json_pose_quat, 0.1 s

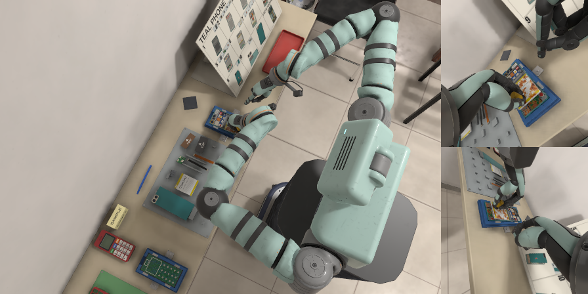R 418 -241 67, 0 1 -100, 78 62 0, 0, tips 27 68 75, 18 89 104, 5 34 54. L 439 -118 42, -13 0 -99, -99 -1 13, 5, tips 12 -30 105, 21 -47 105, 5 -48 105. Base. Camera 302 305 1257, 13 -26 -96, -90 -44 0
{"right": {"position": [0.418, -0.241, 0.067], "rotation": [0.003, -0.434, -0.901, -0.003], "gripper": 0.000, "thumb": [0.027, 0.068, 0.075], "index": [0.018, 0.089, 0.104], "middle": [0.005, 0.034, 0.054]}, "left": {"position": [0.439, -0.118, 0.042], "rotation": [0.047, 0.708, -0.704, -0.045], "gripper": 0.005, "thumb": [0.012, -0.030, 0.105], "index": [0.021, -0.047, 0.105], "middle": [0.005, -0.048, 0.105]}, "base": [0.000, 0.000, 0.000]}

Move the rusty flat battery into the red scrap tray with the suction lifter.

{"right": {"thumb": [0.026, 0.068, 0.075], "index": [0.018, 0.089, 0.105]}, "left": {"position": [0.432, -0.118, 0.049], "rotation": [0.041, 0.708, -0.704, -0.039], "gripper": 0.000, "thumb": [0.016, -0.048, 0.097], "index": [0.017, -0.035, 0.100], "middle": [0.005, -0.041, 0.102]}}
